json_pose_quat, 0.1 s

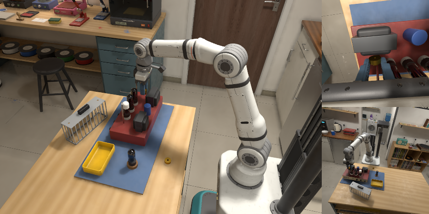R 578 -192 988, 3 -1 -100, 5 100 0, 25. Base. Camera 315 731 1698, 14 -75 -65, -98 -21 2
{"arm": {"position": [0.578, -0.192, 0.988], "rotation": [0.016, 0.027, 0.999, -0.003], "gripper": 0.025}, "base": [0.000, 0.000, 0.000]}

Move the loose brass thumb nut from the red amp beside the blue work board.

{"arm": {"position": [0.579, -0.192, 1.030], "rotation": [0.016, -0.003, 1.000, -0.002], "gripper": 0.014}}
